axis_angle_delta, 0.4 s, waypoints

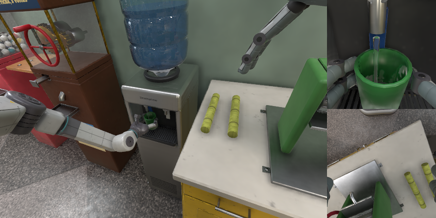R 490 6 1228, 0 0 -100, 0 100 0, 126, tips 0 -75 146, 12 74 147, -12 74 147. L 582 567 760, 90 39 -21, 39 -92 0, 56, tips 0 38 145, 12 -36 146, -12 -35 147. Camera 208 -27 1351, 50 62 -61, 73 -68 -9

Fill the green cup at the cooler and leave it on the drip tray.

right position: 0.0 -0.1 0.0; rotation: -0.89 0.42 0.19 0.3
left position: 0.4 0.2 0.2; rotation: 0.64 0.25 -0.72 0.5; gripper: 4.2; thumb: 0.0 -2.8 -0.8; index: 0.0 2.4 -0.5; middle: 0.0 2.3 -0.6
